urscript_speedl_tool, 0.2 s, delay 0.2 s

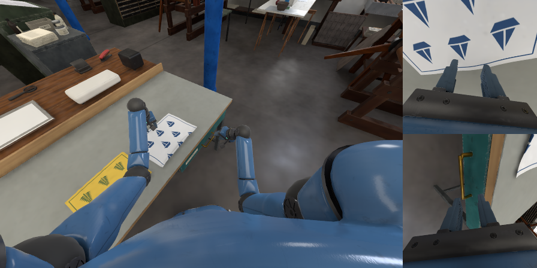R 109 710 482, -42 79 45, -76 -58 29, 32. L -306 651 503, -4 98 20, -86 7 -51, 46. Base. Head -11 55. Camera 1542, 0 82 57, 100 0 0

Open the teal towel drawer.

speedl(in_tool([0.008, -0.029, 0.057, -0.28, 0.16, 0.24]), a=5) # right
rq_move(169) # right
speedl(in_tool([0.000, 0.000, 0.000, 0.00, 0.00, 0.00]), a=5) # left
rq_move(130) # left
set_base([0.000, 0.000, 0.00])
set_head([0.00, 0.00])
